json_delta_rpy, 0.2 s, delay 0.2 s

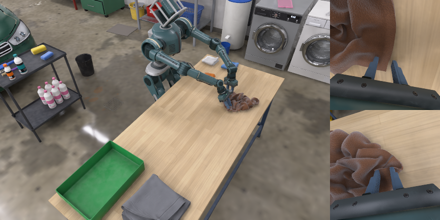R 680 -77 22, 55 0 -83, 0 -100 0, 26. L 603 94 20, 6 -1 -100, -95 29 -7, 34. Base. Camera 1149 -1467 1350, -45 56 -69, 80 59 -4

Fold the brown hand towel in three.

{"right": {"position": {"x": 0.3, "y": -0.1, "z": 0.7}, "rotation": {"roll": 0.0, "pitch": -0.3, "yaw": 0.0}, "grip": 0.20}}
